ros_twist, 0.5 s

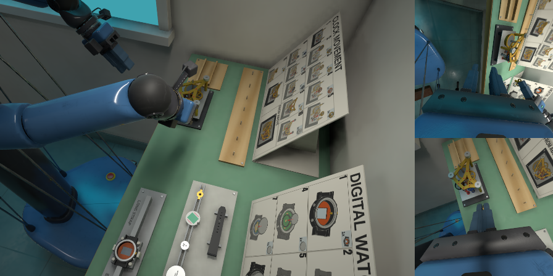R 477 -62 1001, 28 53 -80, 88 -47 -1, 3. L 297 137 988, 58 -21 -79, 71 -35 61, 27. Base. Camera 478 -520 1520, 8 58 -81, 100 -6 5

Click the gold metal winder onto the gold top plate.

right_twist: {linear: {x: 0.031, y: 0.239, z: 0.000}, angular: {x: 0.06, y: -0.04, z: 0.29}}
right_gripper: {position: 0.000}
left_twist: {linear: {x: 0.000, y: 0.000, z: 0.000}, angular: {x: 0.00, y: 0.00, z: 0.00}}
left_gripper: {position: 0.027}
cmd_vel: {linear: {x: 0.000, y: 0.000}, angular: {z: 0.000}}
